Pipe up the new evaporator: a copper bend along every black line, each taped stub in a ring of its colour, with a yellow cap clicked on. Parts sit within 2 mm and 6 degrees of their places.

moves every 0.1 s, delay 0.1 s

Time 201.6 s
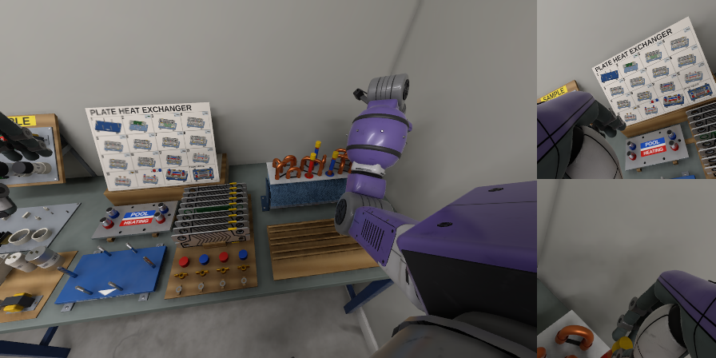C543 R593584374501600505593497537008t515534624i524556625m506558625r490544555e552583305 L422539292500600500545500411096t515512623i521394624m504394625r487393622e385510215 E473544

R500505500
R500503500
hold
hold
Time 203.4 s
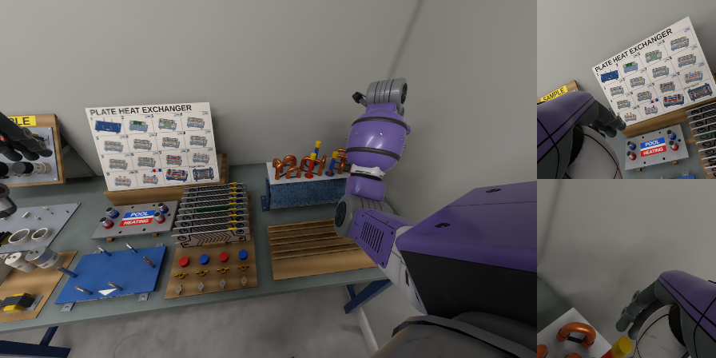C543 R593586374501600505593497537029t515525624i524569626m506569625r490540565e552583304 L422539292500600500545500411096t515512623i521394624m504394625r487393622e385510215 E473544

hold
R500496500500497499500
R500492500501493499500
R500491500502488499500
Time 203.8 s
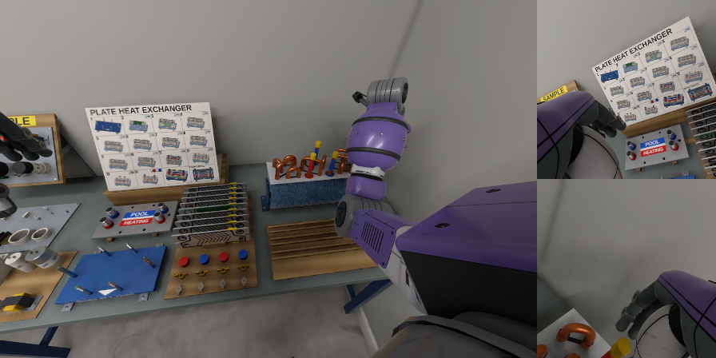C543 R593584374502600505591496542029t515524624i524569626m506569625r490540566e552583304 L422539292500600500545500411096t515512623i521394624m504394625r487393622e385510215 E473544

R500495499502485498500
R500497499502483498500
R500497499503482498500
R500497500503482498500
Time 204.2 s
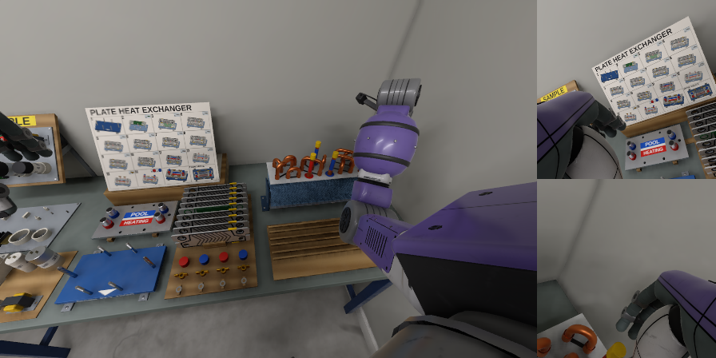C543 R593582374503599510578492563029t515524624i524569626m506569625r490540566e555586301 L422539292500600500545500411096t515512623i521394624m504394625r487393622e385510215 E473544

R500497499503483499500
R501497499504483499500
R501497499504482499500
R501497499503483499500
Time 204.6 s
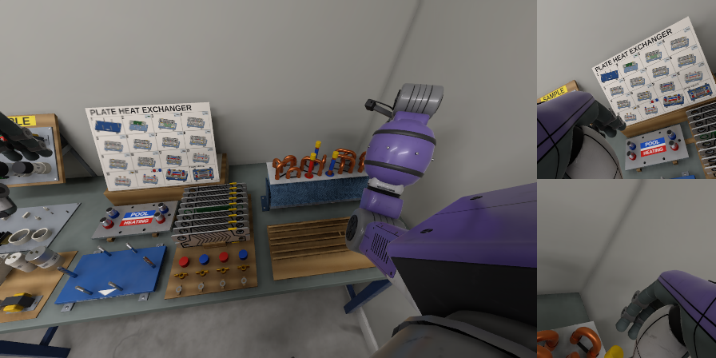C543 R593581373502599515558486580029t515524624i524569626m506569625r490540566e559589297 L422539292500600500545500411096t515512623i521394624m504394625r487393622e385510215 E473544

R501496499503483500500
R501494499503486500500
R501491499502490500500
R501493499
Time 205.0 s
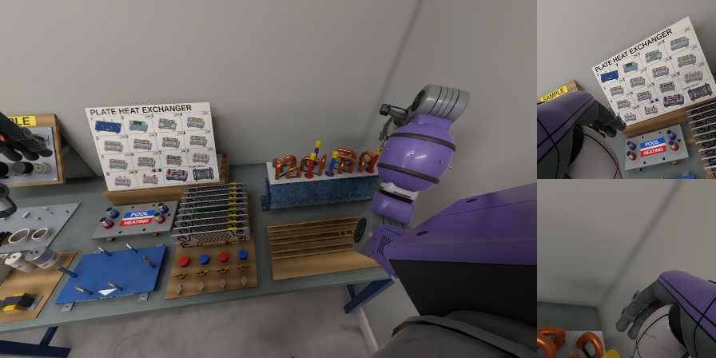C543 R593578373499598519540483590029t515524624i524569626m506569625r490540566e562588296 L422539292500600500545500411096t515512623i521394624m504394625r487393622e385510215 E473544

R501497499500499500500
hold
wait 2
Rt509505500i501509501m500503501
Rt535521494i502526500m500514503r500498511
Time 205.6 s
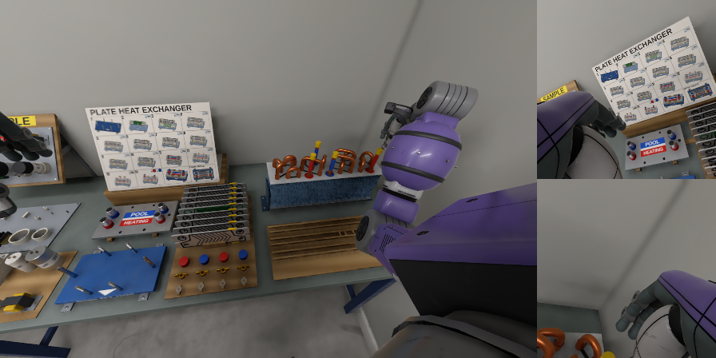C543 R594577373499598519540483590030t517525624i524571626m506570625r490540566e563588297 L422539292500600500545500411096t515512623i521394624m504394625r487393622e385510215 E473544

Rt549540480i503555487m500546501r498515541
Rt540555464i501557476m499572483r494563551
Rt507560456i500542475m498561478r493602518
Rt489543466i500521483r495586489
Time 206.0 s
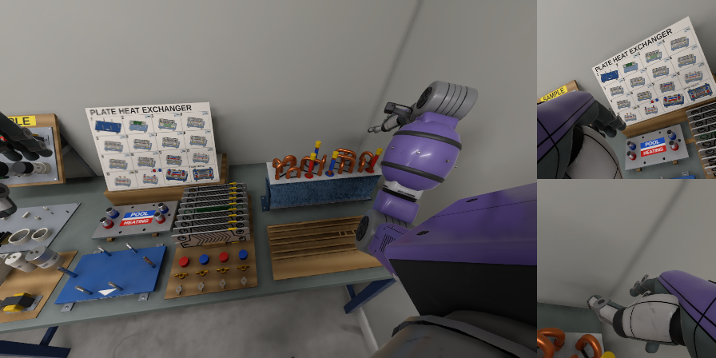C543 R594577373499598519540483590039t571583589i526634606m505640615r485600621e563588297 L422539292500600500545500411096t515512623i521394624m504394625r487393622e385510215 E473544

Rt490518487i500507494m499510491r499535486
Rt495502500i498497504m500502498r500506495
Rt498488509i492468523m499474514r501482512
Rt490475513i491435528m499421512r503439513
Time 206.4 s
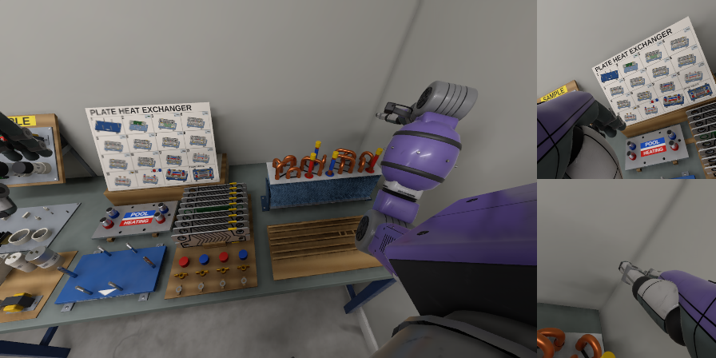C543 R594577373499598519540483590024t558599579i523632609m504643612r483634607e563588297 L422539292500600500545500411096t515512623i521394624m504394625r487393622e385510215 E473544

Rt480462509i494425518m501401475r506409483
Rt469456497i498443503m503429455r506426451
Rt475467495r504467451
Rt485481495i501487497
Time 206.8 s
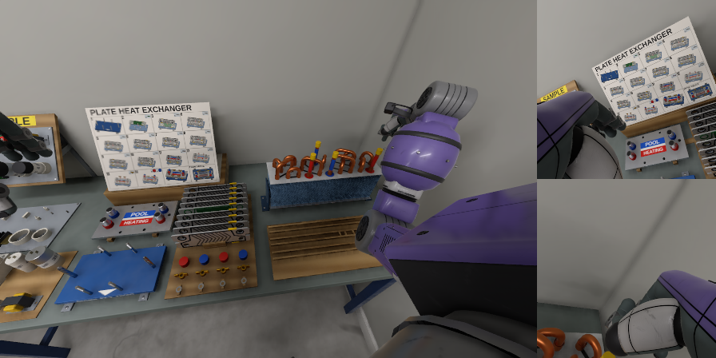C543 R594577373499598519540483590000t528552584i517555626m506544582r490540573e563588297 L422539292500600500545500411096t515512623i521394624m504394625r487393622e385510215 E473544

Rt494493498i500494499m500499494r500500493
Rt497497498i500496499m500500495
R500505500t498498498
R500510500
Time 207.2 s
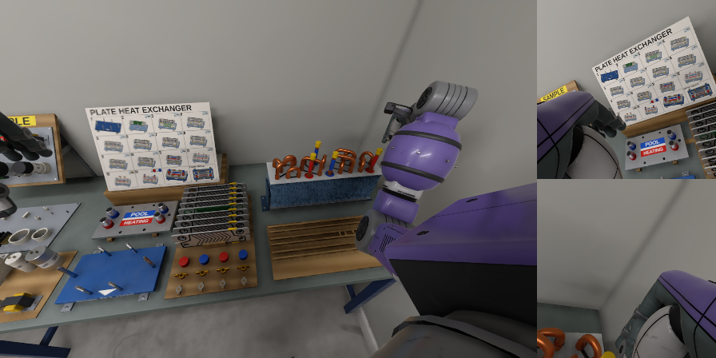C543 R594578373499598519540483590000t522545581i517548625m506544575r490540566e563588296 L422539292500600500545500411096t515512623i521394624m504394625r487393622e385510215 E473544

R500512500i500499500
R500510500
R500509500
R500510500
